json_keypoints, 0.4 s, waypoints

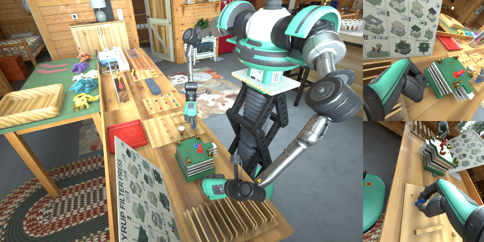R 298 -153 31, 0 0 -100, 50 87 0, 5, tips 15 35 124, 24 54 125, 6 56 126, -10 40 60, -21 39 54. L 451 246 86, -34 -75 -56, -94 30 17, 0, tips 21 -44 80, 17 -47 124, 7 -44 74, -10 -40 66, -22 -38 60. Base. Camera 735 661 719, -33 -74 -58, -90 44 -5
{"right": {"points": [297.6, -153.4, 150.6, 291.7, -164.3, 30.5, 304.3, -142.3, 30.6], "thumb": [15.5, 34.6, 123.6], "index": [24.1, 54.4, 125.3], "middle": [6.2, 55.5, 125.8], "ring": [-9.7, 39.8, 59.6], "little": [-20.7, 39.3, 53.8]}, "left": {"points": [491.6, 336.0, 154.2, 441.4, 248.7, 88.2, 460.2, 242.8, 84.8], "thumb": [21.1, -43.9, 80.3], "index": [17.3, -46.8, 124.2], "middle": [6.7, -43.8, 74.1], "ring": [-9.7, -39.9, 66.4], "little": [-22.1, -38.4, 59.8]}, "base": [0.0, 0.0, 0.000]}

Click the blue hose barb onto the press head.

{"right": {"points": [301.3, -143.0, 201.4, 297.1, -152.0, 81.4, 307.9, -135.2, 81.5], "thumb": [16.2, 42.4, 121.3], "index": [22.9, 50.4, 124.0], "middle": [6.1, 50.0, 123.2], "ring": [-9.4, 40.8, 57.2], "little": [-20.7, 40.5, 51.7]}, "left": {"points": [491.4, 336.1, 154.2, 441.1, 248.8, 88.2, 459.9, 242.9, 84.7], "thumb": [21.6, -43.9, 80.1], "index": [17.7, -48.4, 124.1], "middle": [6.7, -43.8, 74.0], "ring": [-10.0, -40.0, 66.7], "little": [-22.3, -38.4, 60.3]}, "base": [0.1, 0.1, 0.000]}
